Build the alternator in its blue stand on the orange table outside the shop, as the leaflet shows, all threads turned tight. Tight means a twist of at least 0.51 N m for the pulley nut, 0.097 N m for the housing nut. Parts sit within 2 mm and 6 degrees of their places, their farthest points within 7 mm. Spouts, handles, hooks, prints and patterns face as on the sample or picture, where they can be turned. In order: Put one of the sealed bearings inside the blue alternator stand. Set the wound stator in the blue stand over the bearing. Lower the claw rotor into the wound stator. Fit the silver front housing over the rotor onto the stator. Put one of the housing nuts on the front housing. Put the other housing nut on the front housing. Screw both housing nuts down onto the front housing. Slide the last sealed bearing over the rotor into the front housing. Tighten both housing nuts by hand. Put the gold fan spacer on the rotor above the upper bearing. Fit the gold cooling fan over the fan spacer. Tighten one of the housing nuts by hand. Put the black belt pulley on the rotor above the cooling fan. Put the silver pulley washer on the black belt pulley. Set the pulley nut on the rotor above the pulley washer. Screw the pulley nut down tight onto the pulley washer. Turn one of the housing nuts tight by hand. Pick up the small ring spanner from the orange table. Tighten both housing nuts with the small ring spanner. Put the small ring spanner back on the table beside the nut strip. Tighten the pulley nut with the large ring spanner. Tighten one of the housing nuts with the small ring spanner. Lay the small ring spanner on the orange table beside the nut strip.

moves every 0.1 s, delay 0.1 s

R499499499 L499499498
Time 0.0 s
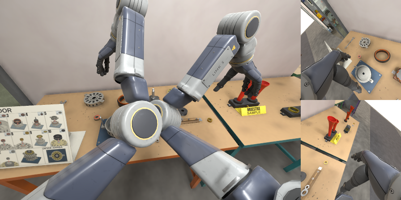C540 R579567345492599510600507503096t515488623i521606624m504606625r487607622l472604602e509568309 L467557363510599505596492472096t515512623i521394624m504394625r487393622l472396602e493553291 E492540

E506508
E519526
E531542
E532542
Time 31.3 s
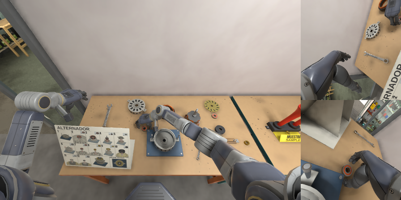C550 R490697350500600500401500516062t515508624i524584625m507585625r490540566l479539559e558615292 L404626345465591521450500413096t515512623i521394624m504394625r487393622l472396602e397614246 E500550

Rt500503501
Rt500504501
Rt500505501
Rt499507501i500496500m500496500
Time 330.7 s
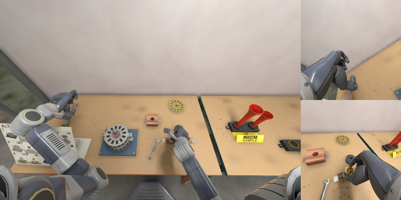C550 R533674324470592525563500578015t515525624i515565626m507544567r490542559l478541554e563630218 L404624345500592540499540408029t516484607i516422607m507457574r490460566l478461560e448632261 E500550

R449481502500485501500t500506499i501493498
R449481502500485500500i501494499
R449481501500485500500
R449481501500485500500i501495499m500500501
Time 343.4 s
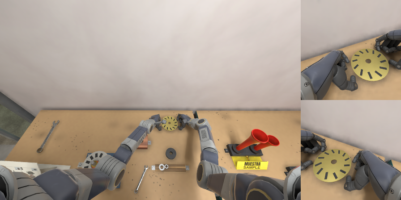C550 R552704360456590499498500600029t516516607i516578607m507543574r490540566l479539559e558631265 L520704360544590501501500400029t516483607i516422607m507457574r490460566l478461560e464628269 E500550

Rt500499500
hold
R497500499 L502501499
R495500499 L504501499
R494501499 L505501498
R495500499 L505501498
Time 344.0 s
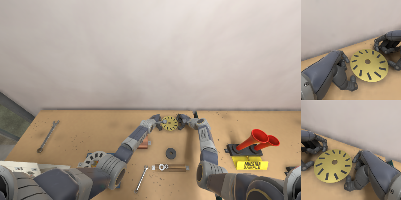C550 R551703360456590499498500600030t516516607i516578607m507543574r490540566l479539559e557631265 L521703360544590500501500400029t516484607i516422607m507457574r490460566l478461560e464628270 E500550

R494500498t499499500 L504501498t499502500
R494501498 L504501498
R495501498 L504502498t500502501
Rt502499500 L503502498t501502501
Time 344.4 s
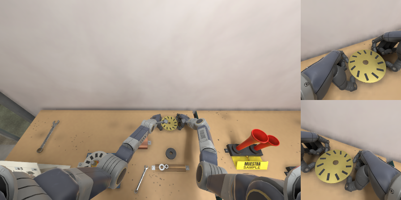C550 R550703361457590499498500600029t513516607i516578607m507543574r490540566l479539559e557631265 L523703360544590500501500400029t514484607i516422607m507457574r490460566l478461560e465627270 E500550

R496502499500500501500t503499501 Lt502502501
Rt504499501i500499501 Lt503502501
Li500501501
R496501498t505499500
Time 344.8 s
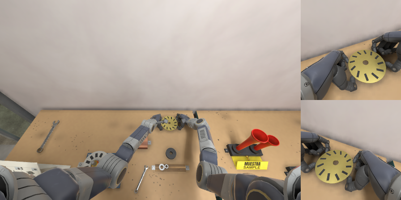C550 R550703361456590499498500600030t513516607i516578608m507543574r490540566l479539559e557631265 L523703360544590500501500400029t514484607i516422607m507457574r490460566l478461560e465627271 E500550

R496498498 L503499498t504502500
R496493499t505499500 L503494498i500501500
R496483499t506499500 L503483498
R496474498 L503472498t504501500
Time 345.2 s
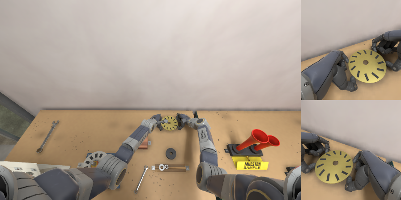C550 R550701360456590499498500600030t514516607i516578608m507543574r490540566l479539559e557631263 L522702359544590500501499400030t515485607i516422608m507457574r490460566l478461560e465627269 E500550

R495468498t507499500i500500499 L502467497
R495466498 L503466498
R495470499t507500500 L503469499500500500500t504501500i500501499
R496476500t508500500 L503475499t505501500
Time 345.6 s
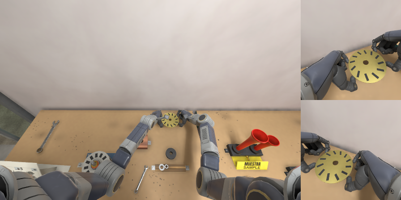C550 R550688360456590499498500600030t514516607i516578607m507543574r490540566l479539559e556632260 L522689360544590500501500400030t515484607i516422608m507457574r490460566l478461560e463630265 E500550

R496486499 L504485499
hold
hold
R495499499 Lt505500500
hold
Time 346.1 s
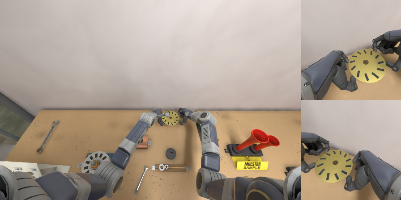C550 R550684360456590499498500600029t515516607i516578607m507543574r490540566l479539559e556633259 L522684359544590500501499400029t515484607i516422607m507457574r490460566l478461560e463630264 E500550

hold
Rt508499500 B499502500
B497503500
Lt506501500i500500501 B496505500
B496505500
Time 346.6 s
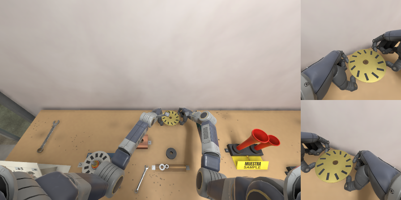C550 R550684360456590499498500600029t515516607i516578607m507543574r490540566l479539559e556633259 L522685359544590500501499400029t515484607i516422607m507457574r490460566l478461560e462630264 E500550

B495506500
B495507500
Rt508498499 B494508500
Li501502499 B494508500
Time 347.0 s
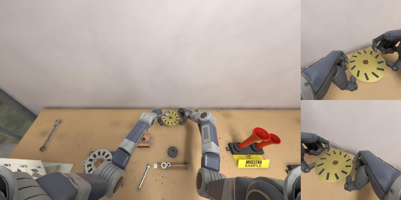C550 R550684360456590499498500600029t515516607i516578607m507543574r490540566l479539559e556633260 L522685359544590500501499400029t516484607i516421608m507457574r490460566l478461560e463630264 E500550

Lt506502500 B494508500
B494508500
Li500501500 B494508500
Rt508498499 B494507500
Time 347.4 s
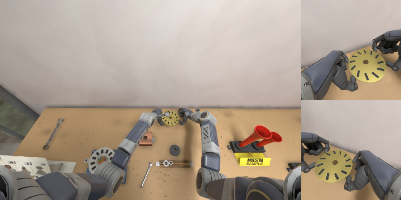C550 R550684360456590499498500600029t516516607i516578607m507543574r490540566l479539559e557633260 L522685359544590500501499400029t516484607i516422607m507457574r490460566l478461560e463630264 E500550

B494506500
B495506500
Rt507498499 Lt505501499 B496505500
B497504500
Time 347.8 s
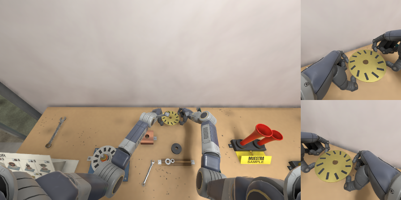C550 R550684360456590499498500600029t516516607i516578607m507543574r490540566l479539559e556633260 L522684360544590500501499400030t517484607i516422608m507457574r490460566l478461560e463630264 E500550

Lt504501499
Rt506498499 B499501500
hold
B499501500
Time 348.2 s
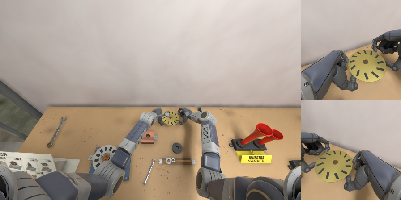C550 R550684360456590499498500600029t516516607i516578607m507543574r490540566l479539559e556633260 L522685359544590500501499400029t517484607i516422608m507457574r490460566l478461560e463630264 E500550

L504497498i501502500 B499502500
Rt506498499 B498503500
Rt505498499 B498503500
Lt503502499i500502499 B497504500
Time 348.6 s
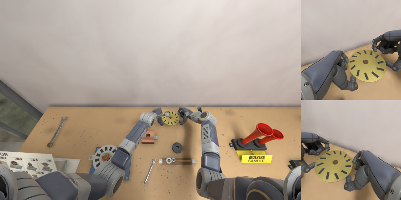C550 R550684360456590499498500600029t516516607i516578607m507543574r490540566l479539559e556633259 L522684359544590500501499400029t517484607i516422608m507457574r490460566l478461560e462630264 E500550

B496505500
Lt503503500 B495506500
Rt505498500 B495506500
Lt502502500i500502500 B495506500
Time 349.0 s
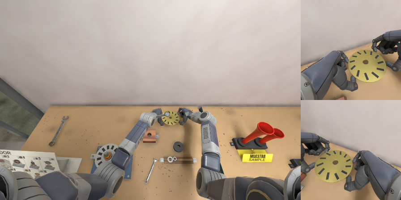C550 R550684360456590499498500600029t515516607i516578607m507543574r490540566l479539559e556633260 L522684359544590500501499400030t516484607i516422607m507457574r490460566l478461560e463630264 E500550

B495507500
B494508500
B494508500
Rt505499499 Lt503501499 B494508500
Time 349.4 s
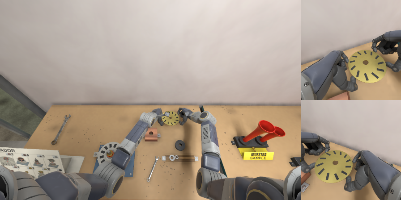C550 R550684360456590499498500600030t515515607i516578607m507543574r490540566l479539559e556633260 L522684359544590500501499400030t516485607i516422607m507457574r490460566l478461560e463630264 E500550

B494508500
B493508500
Rt505499499 B493508500
Li500502500 B493509500
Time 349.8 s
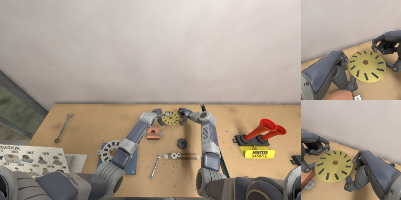C550 R550684360456590499498500600030t515515607i516578607m507543574r490540566l479539559e556633260 L522684359544590500501499400030t516484607i516422607m507457574r490460566l478461560e463630264 E500550

Rt505500499 B494508500
B494508500
Lt503501499 B494508500
Li500502500 B494507500
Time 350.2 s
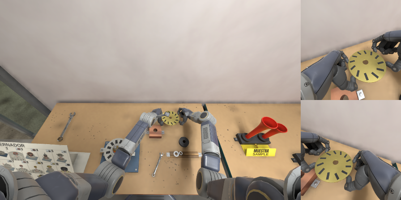C550 R550684360456590499498500600029t515516607i516578607m507543574r490540566l479539559e557633260 L522684360544590500501499400029t516484607i516422608m507457574r490460566l478461560e463630264 E500550

B495506500
B495506500
Ri500500501 B496506500
B496505500
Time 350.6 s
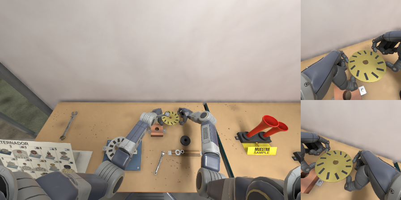C550 R550684360456590499498500600029t515516607i516578607m507543574r490540566l479539559e556633260 L522684360544590500501499400029t516484607i516422608m507457574r490460566l478461560e463630264 E500550

B497504500
B497503500
B498502500
Rt505498500 Lt502502500 B499502500
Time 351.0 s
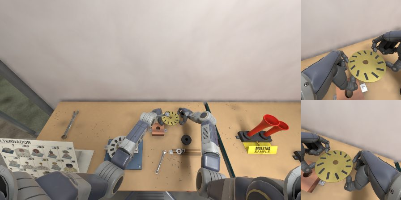C550 R550684360456590499498500600029t515516607i516578608m507543574r490540566l479539559e556633260 L522684360544590500501499400029t516484607i516422608m507457574r490460566l478461560e463630264 E500550

hold
hold
Ri500500499 B499500500
Rt505500499 B498501500
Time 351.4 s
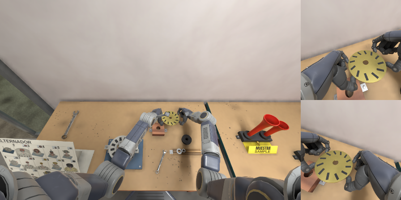C550 R550684360456590499498500600030t515515607i516578608m507543574r490540566l479539559e556633259 L522684359544590500501499400030t515485607i516422608m507457574r490460566l478461560e463630264 E500550

B498503500
B498504500
B497504500
Lt503501499 B496504500
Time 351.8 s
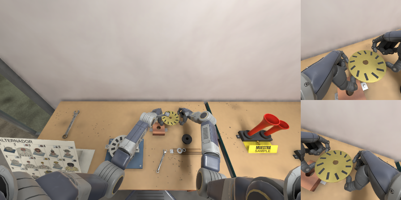C550 R549684360456590499498500600030t515516607i516578607m507543574r490540566l479539559e556633260 L522684360544590500501500400030t515485607i516422608m507457574r490460566l478461560e463630264 E500550

B496505500
B495506500
Li501502499 B495507500
Ri500500501 B494507500
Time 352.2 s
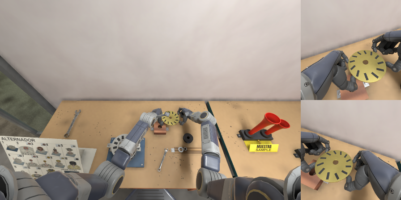C550 R549684360456590499498500600029t515516607i516578607m507543574r490540566l479539559e556633259 L522684359544590500501499400029t516484607i516422608m507457574r490460566l478461560e463630264 E500550

B494507500
Lt503501500 B494508501
B494508501
B494508500
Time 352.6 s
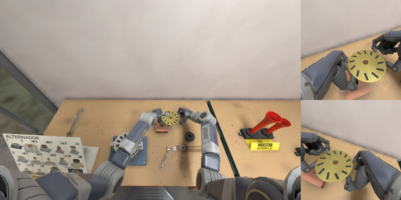C550 R550684360456590499498500600030t515516607i516578608m507543574r490540566l479539559e556633260 L522684360544590500501499400029t516484607i516422607m507457574r490460566l478461560e463630264 E500550

B493508499
Rt505499500i500499499 B493509500
B493509500
B494508500
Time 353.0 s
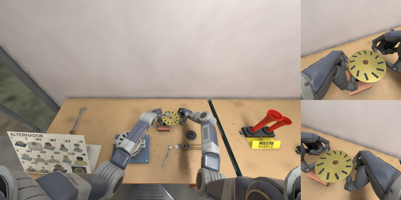C550 R549684360456590499498500600029t515516607i516578607m507543574r490540566l479539559e556633260 L522684359544590500501499400030t516484607i516422607m507457574r490460566l478461560e463630264 E500550

Li500502500 B494508500
B494508500
Lt503500499 B494508500
Ri500501500 B494507500
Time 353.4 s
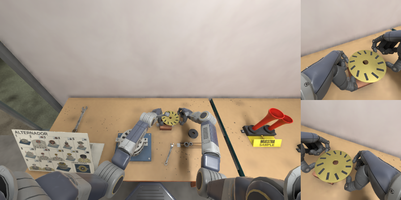C550 R550684360456590499498500600030t515516607i516577607m507543574r490540566l479539559e556633260 L522684359544590500501499400030t516484607i516422607m507457574r490460566l478461560e463630264 E500550

Li500502500 B495506500
Lt503501500 B495506500
B496506500
B496505500
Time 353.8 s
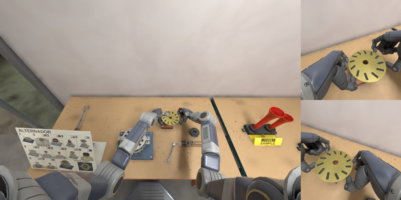C550 R550684360456590499498500600030t515516607i516578607m507543574r490540566l479539559e556633260 L522684360544590500501499400029t516484607i516422607m507457574r490460566l478461560e463630264 E500550

B497504500
B497503500
B498503500
B498502500
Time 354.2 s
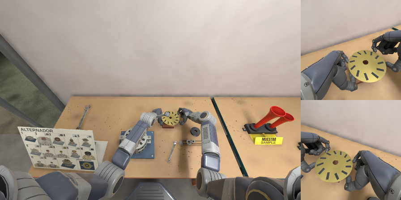C550 R550684360456590499498500600030t515516607i516578607m507543574r490540566l479539559e556633260 L522684360544590500501499400029t516484607i516422607m507457574r490460566l478461560e463630264 E500550

hold
B499501500
Rt505500499 Lt503502500 B495507500
B489514500
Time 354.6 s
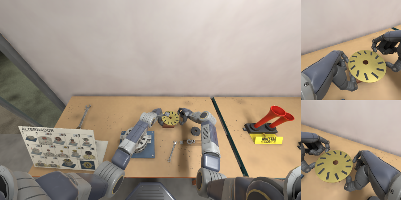C550 R549684360456590499498500600030t515516607i516578607m507543574r490540566l479539559e556633259 L522684359544590500501499400029t516484607i516422607m507457574r490460566l478461560e463630264 E500550

Li501502500 B488515500
B493509501
Rt505499500
Lt503501500
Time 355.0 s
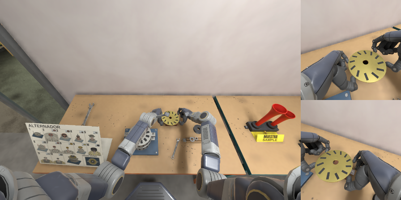C550 R550683360456590499498500600029t515517607i516578607m507543574r490540566l479539559e558633261 L523684360545589501501500400030t516484607i516422607m507457574r490460566l478461560e465630266 E500550

hold
hold
hold
hold
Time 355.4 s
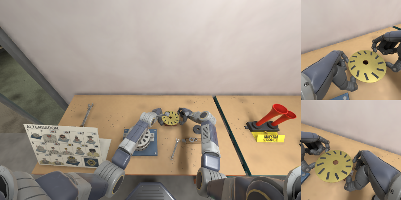C550 R549684359456590499498500600030t515516607i516578607m507543574r490540566l479539559e555632258 L522685359544590500501499400030t516484607i516422607m507457574r490460566l478461560e461630263 E500550

hold
hold
hold
hold
